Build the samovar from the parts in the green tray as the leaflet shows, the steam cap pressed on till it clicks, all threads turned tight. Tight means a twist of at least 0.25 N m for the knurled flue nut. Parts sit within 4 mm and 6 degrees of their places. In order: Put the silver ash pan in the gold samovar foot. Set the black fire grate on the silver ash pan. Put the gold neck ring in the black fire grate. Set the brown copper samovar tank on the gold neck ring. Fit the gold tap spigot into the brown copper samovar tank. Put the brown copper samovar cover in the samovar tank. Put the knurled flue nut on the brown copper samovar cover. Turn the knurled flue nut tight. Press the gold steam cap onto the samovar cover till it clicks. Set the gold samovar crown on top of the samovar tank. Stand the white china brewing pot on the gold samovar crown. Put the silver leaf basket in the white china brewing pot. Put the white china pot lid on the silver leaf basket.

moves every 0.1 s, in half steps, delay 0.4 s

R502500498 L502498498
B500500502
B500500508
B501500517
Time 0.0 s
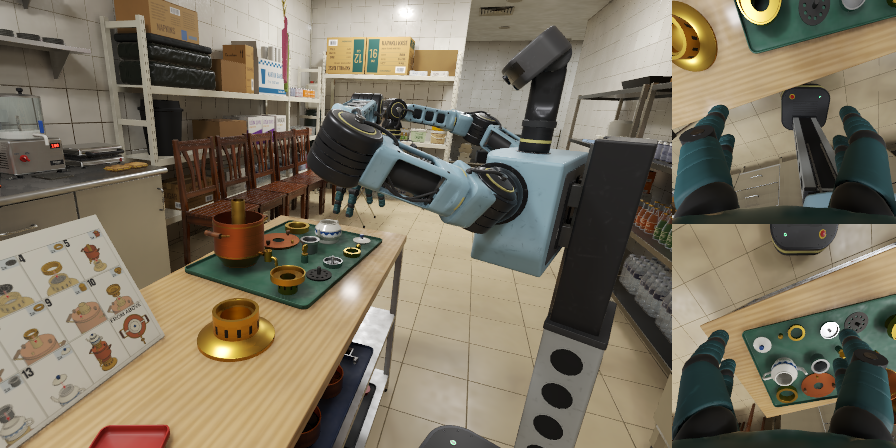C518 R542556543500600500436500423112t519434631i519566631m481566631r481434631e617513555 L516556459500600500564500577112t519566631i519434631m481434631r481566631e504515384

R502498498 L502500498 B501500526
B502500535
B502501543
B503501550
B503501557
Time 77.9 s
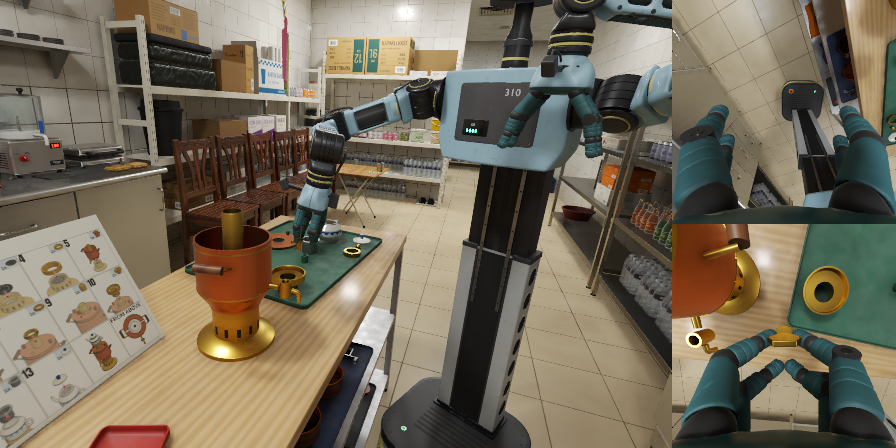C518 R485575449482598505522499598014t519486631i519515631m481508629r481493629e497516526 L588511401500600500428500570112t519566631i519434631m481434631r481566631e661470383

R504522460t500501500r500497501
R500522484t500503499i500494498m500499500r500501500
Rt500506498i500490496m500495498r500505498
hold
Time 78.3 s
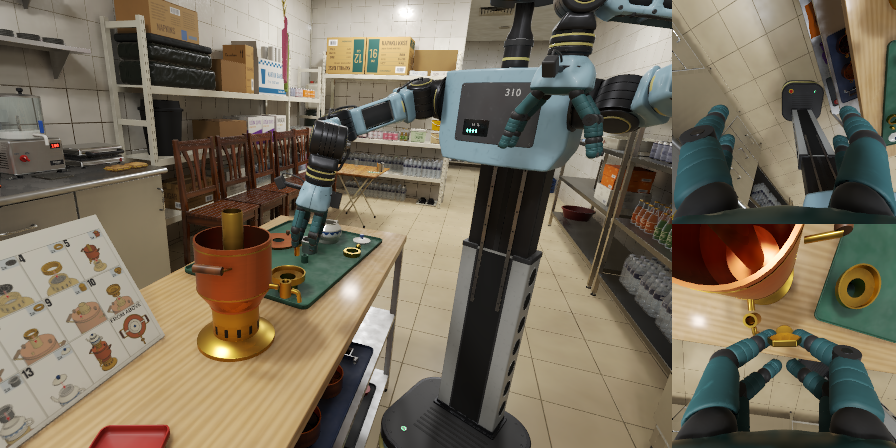C518 R486570429482598504516499599015t519485631i519516631m481511630r481489630e500515506 L588511401500600500428500570112t519566631i519434631m481434631r481566631e661470383

Ri500491497
Rm500499500r500501500
hold
Ri500492497
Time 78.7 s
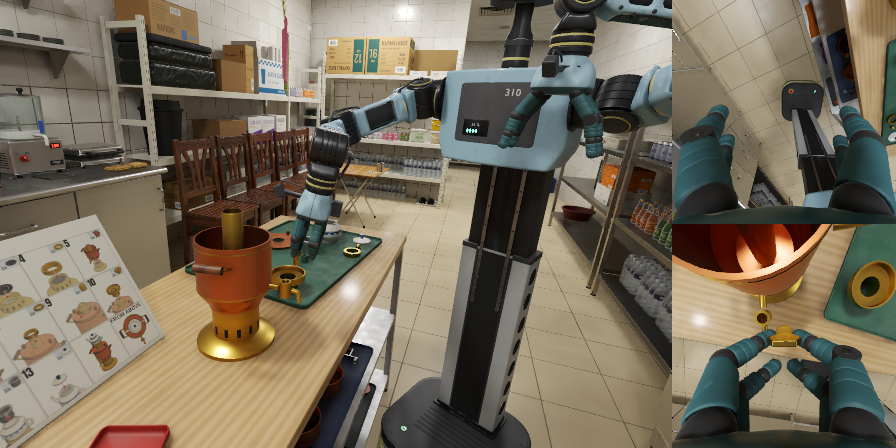C518 R486573426481598503515500599014t519485631i519515631m481510629r481490629e503515501 L588511401500600500428500570112t519566631i519434631m481434631r481566631e661470383

Rt500505499i500493498m500501501r500499501
Rt500504499i500494498m500502501r500498501
R501498506t500503499
Ri500495499m500503501r500497501
Rt500502499i500496499m500503501r500497501
R499500504m500503501r500497501
Ri500497499
Ri500496499
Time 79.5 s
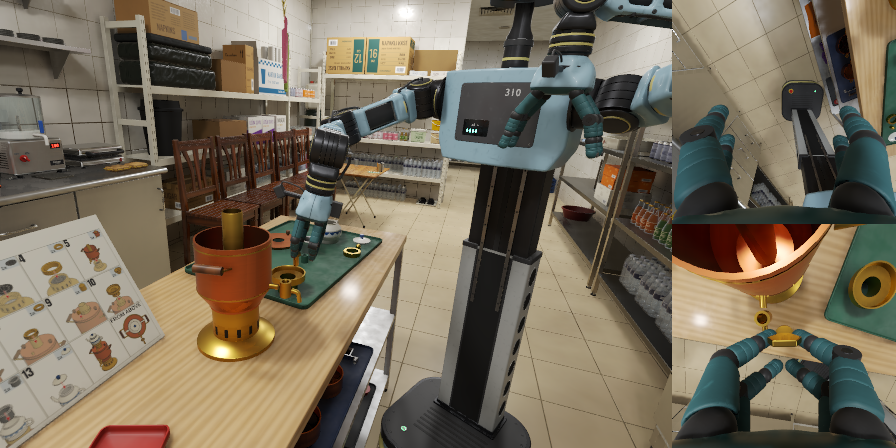C518 R486574426481598503515500599014t519485631i519516631m481509629r481491629e503516501 L588511401500600500428500570112t519566631i519434631m481434631r481566631e661470383

Rt500503499i500494498m500499499r500501499
R500498500t500504499i500493498m500497499r500503499
R497498491
R491498482t500505499i500492497m500497499r500503499
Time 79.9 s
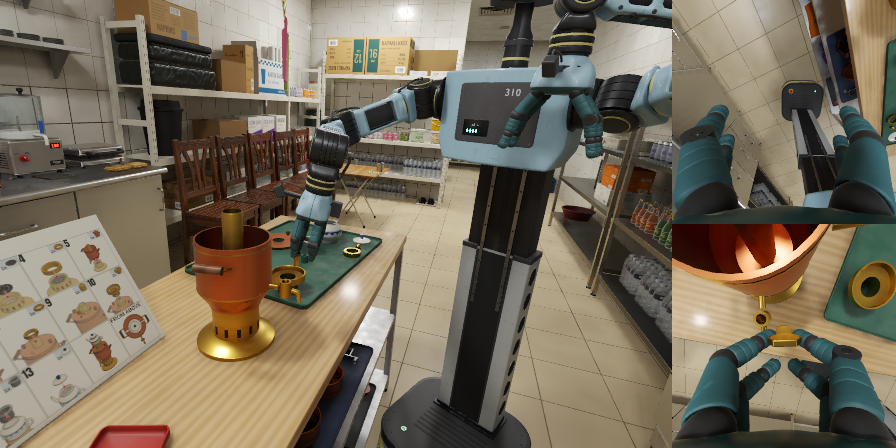C518 R486574426481598503515500599015t519485631i519516631m481512630r481488630e502516501 L588511401500600500428500570112t519566631i519434631m481434631r481566631e661470383

R484504469m500499499r500501499
R479512463500502500500t500503499i500494498m500501500r500499500
R481516463i500495499m500502501r500498501
R486518470t500502499i500496499m500503501r500497501
R491512482m500503501r500497501
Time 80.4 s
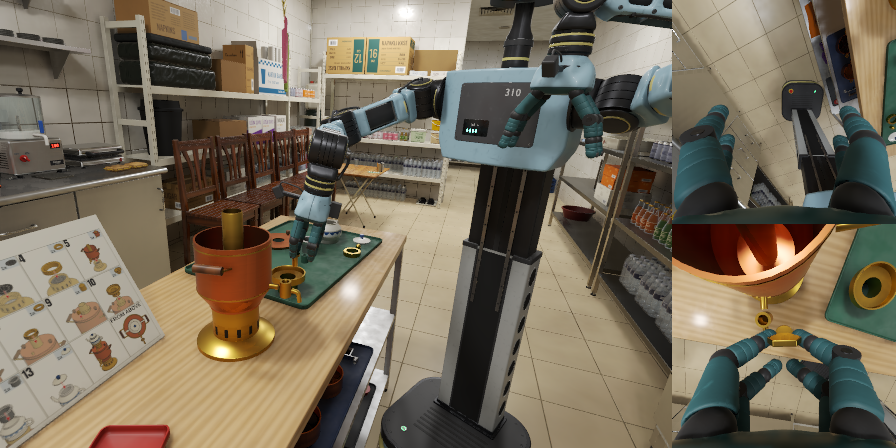C518 R485574425481598503515500599014t519485631i519516631m481510629r481490629e503516500 L588511401500600500428500570112t519566631i519434631m481434631r481566631e661470383

Ri500497499
Ri500496498
Rt500504499i500493498m500498500r500502500
R502498502t500505499i500492497m500497499r500504499
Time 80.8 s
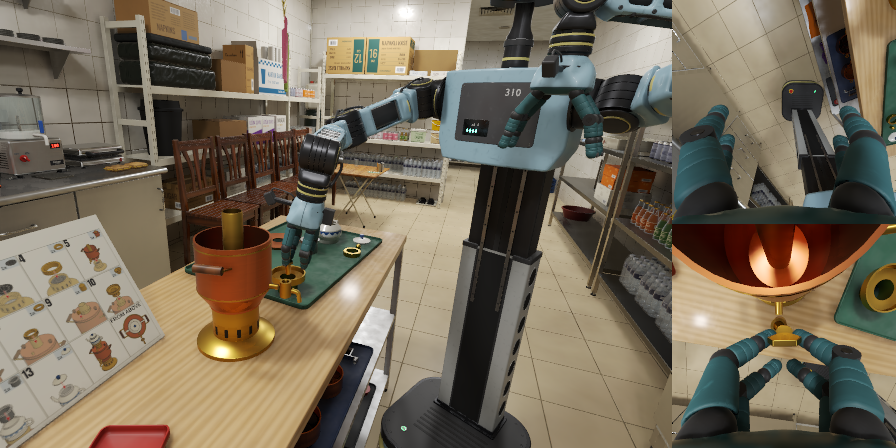C518 R482576419482598504516499599015t519485631i519516632m481511630r481489630e507515493 L588511401500600500428500570112t519566631i519434631m481434631r481566631e661470383

Rt500505498i500491497m500495498r500505498
Ri500492497m500498499r500502499
Rt500503499i500494498m500501500r500499500
R501502504i500495498m500503501r500497501
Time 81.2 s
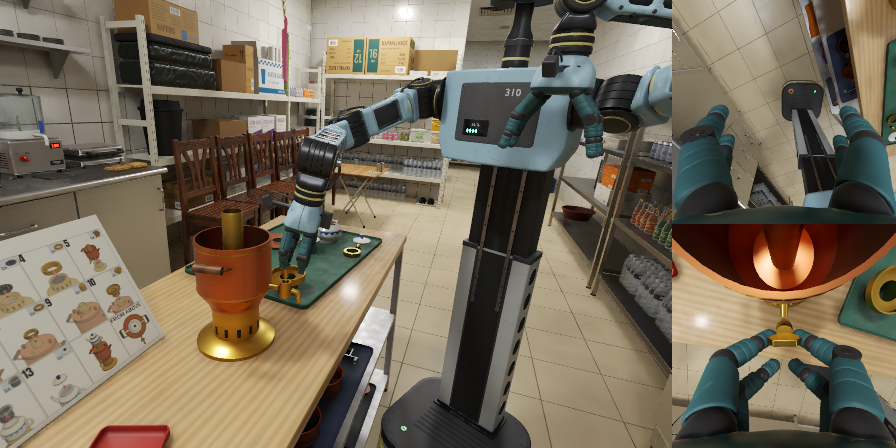C518 R481577418481598503516500599015t519485631i519516631m481512630r481488630e508515491 L588511401500600500428500570112t519566631i519434631m481434631r481566631e661470383

R501510504m500502501r500498501
R501518504i500494498
R501520504t500504499m500499500
R501516504500498500500r500501500
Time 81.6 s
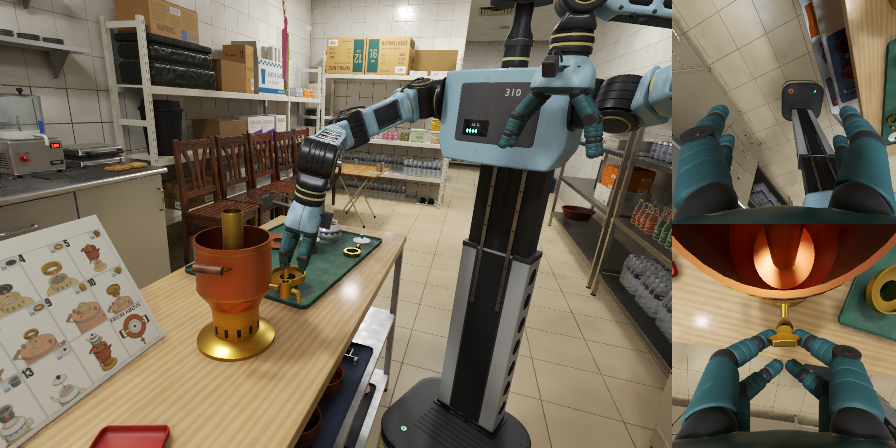C518 R481577418481598503516500599014t519485631i519516631m481509629r481491629e508515491 L588511401500600500428500570112t519566631i519434631m481434631r481566631e661470383

R501510504
Rt500503499i500495498m500501500r500499500
Rt500502499
Ri500496499m500502501r500498501
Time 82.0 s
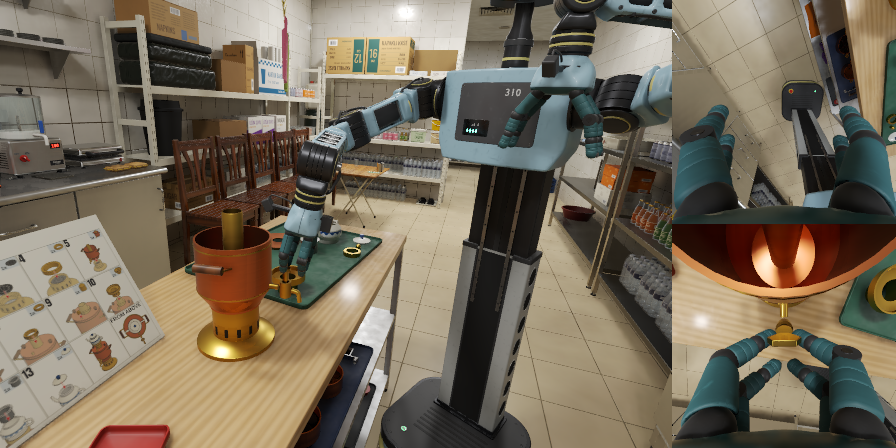C518 R481579418481598503516500599015t519485631i519516631m481511630r481489630e508515491 L588511401500600500428500570112t519566631i519434631m481434631r481566631e661470383

Rm500502501
Rt500504499i500493498m500499499r500502499
R502502502t500505498i500491497m500496498r500504498
R502508502i500492497
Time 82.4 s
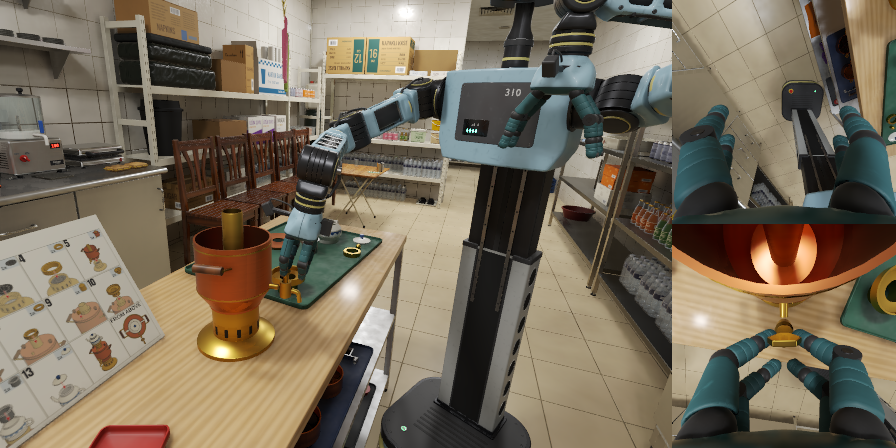C518 R481581418481598503515500599015t519485631i519516631m481511630r481489630e509516491 L588511401500600500428500570112t519566631i519434631m481434631r481566631e661470383

R502516502m500498499r500502499
R501522504i500491497m500499500r500501500
R502524502t500506498i500490496m500498499r500502499
R502520502t500507498i500489496m500497499r500503499
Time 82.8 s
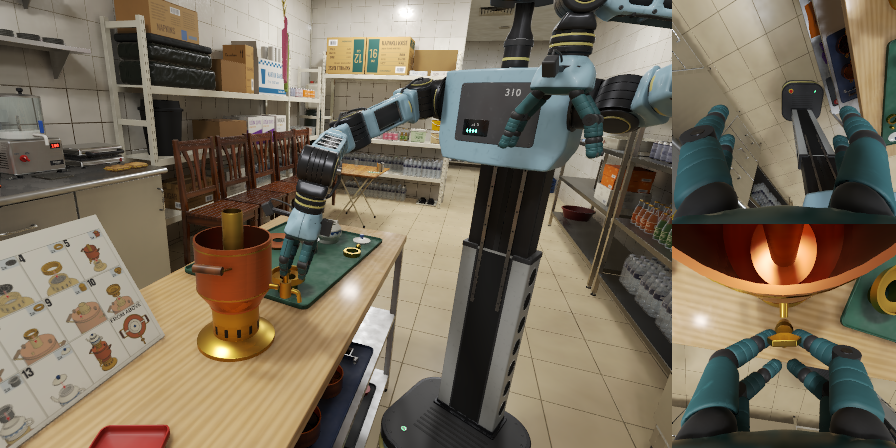C518 R481581418481598503515500599014t519485631i519516631m481510629r481490629e509516491 L588511401500600500428500570112t519566631i519434631m481434631r481566631e661470383

R502514502
R501508504t500506498
Ri500490497m500499500r500501500
Rt500505498i500492497m500501500r500499500
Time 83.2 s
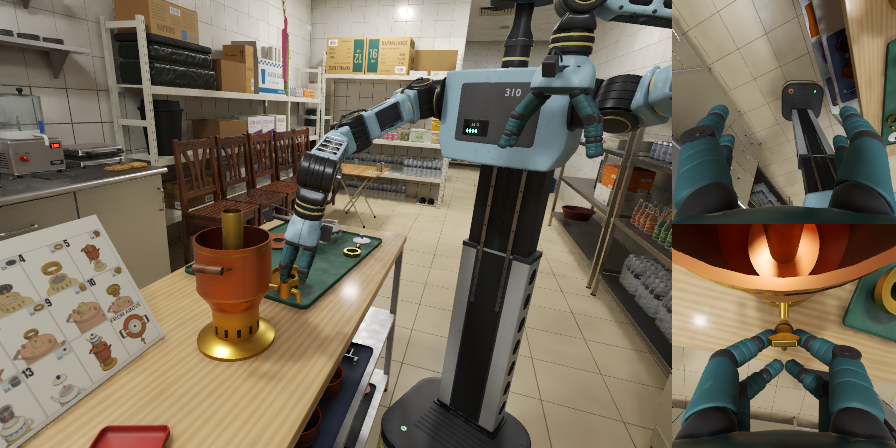C518 R481585418481598503515500599014t519485631i519515631m481508628r481492628e510517490 L588511401500600500428500570112t519566631i519434631m481434631r481566631e661470383

Rt500504499m500501501r500499501
R499502504500502500500i500493498m500502501r500498501
Rt500505499i500492497m500500501r500499500
hold
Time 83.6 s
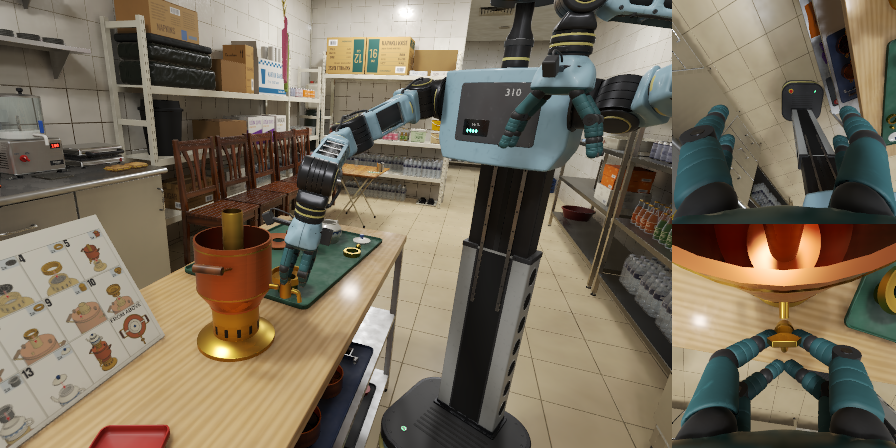C518 R481586418481598503515500599014t519486631i519515631m481507628r481493628e510518490 L588511401500600500428500570112t519566631i519434631m481434631r481566631e661470383

Ri500493498m500501500
Rt500502499i500497499m500501500
Rt500499500i500500501
Rt500498500i500502500m500502500r500498501
Rt500496500i500504500m500504500r500495501
Rt500490500i500511500m500512501r500487502
R502500502t500482499i500518499m500519501r500481501
Rt500487500i500512500m500517501r500483501
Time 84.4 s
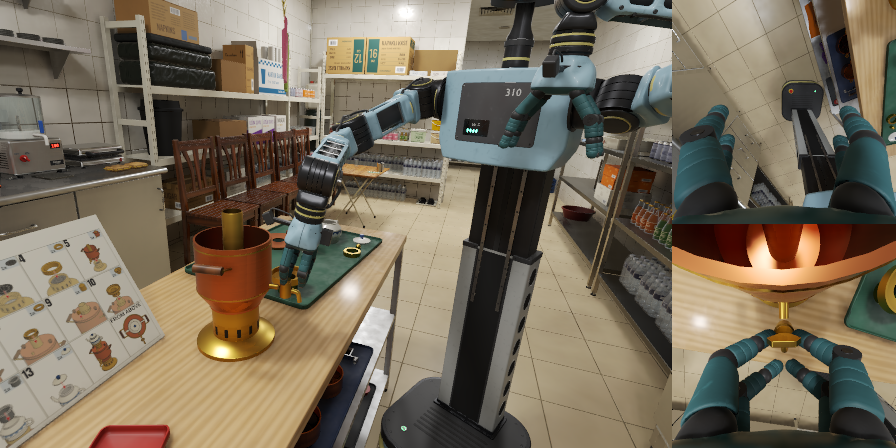C518 R481586418481598503516500599016t519484631i519516631m481509629r481491629e510518490 L588511401500600500428500570112t519566631i519434631m481434631r481566631e661470383

Rt500494500
Ri500501500r500494500
Rt500501500m500503500
R499494504m500502501
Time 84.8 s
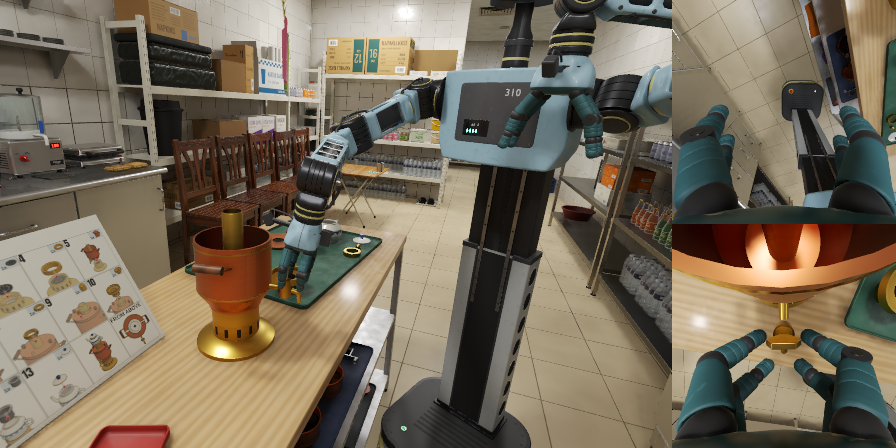C518 R481586418481598503516500599041t519471631i519528631m481522630r481478630e510518490 L588511401500600500428500570112t519566631i519434631m481434631r481566631e661470383

R499486504
R501474504
R501460504
R502448502
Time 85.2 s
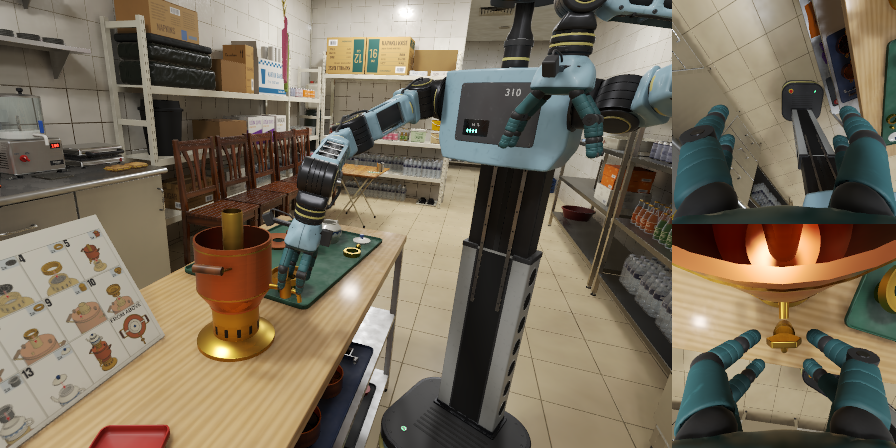C518 R481586418481598503516500599047t519468631i519531631m481530630r481470631e510518490 L588511401500600500428500570112t519566631i519434631m481434631r481566631e661470383

R502436502
R499422510
R497404522
R494390542500502498500
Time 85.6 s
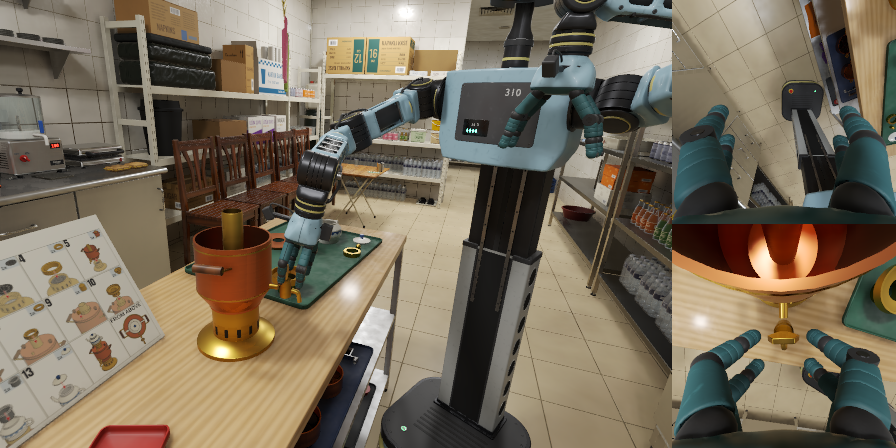C518 R481582418481598503516500599047t519468631i519531631m481531631r481469631e509517490 L588511401500600500428500570112t519566631i519434631m481434631r481566631e661470383

R489382561
R485398587501504496500
R479430614499506494500
R476464636501508494500
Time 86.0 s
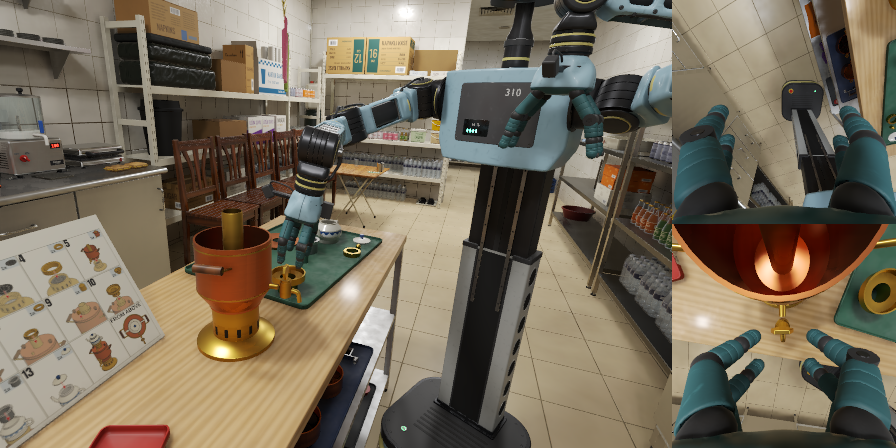C518 R481570419481598503516500599047t519468631i519531631m481531631r481469631e506513493 L588511401500600500428500570112t519566631i519434631m481434631r481566631e661470383

R472488647501510494500
R471506653501510494500
R473520654501510492500
R473534652501508492500
